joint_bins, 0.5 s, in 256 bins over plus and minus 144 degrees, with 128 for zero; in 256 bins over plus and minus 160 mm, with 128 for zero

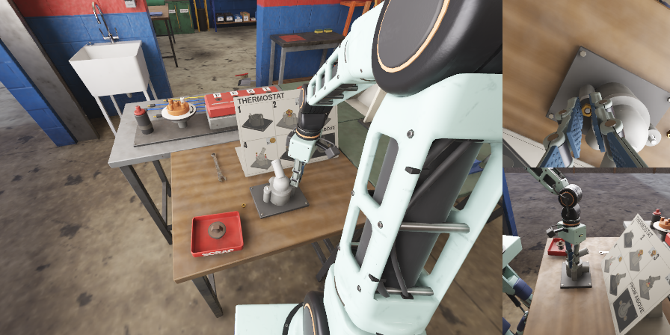R joints 5 15 2 115 -1 51 119, 446 -24 959, 0 0 -100, -85 53 0, 12. Torso joints 320. Base. Camera 1 134 1459, 71 -1 -71, -2 -100 0

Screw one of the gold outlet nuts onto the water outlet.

127 128 127 128 128 128 136 50 128 128 128 128
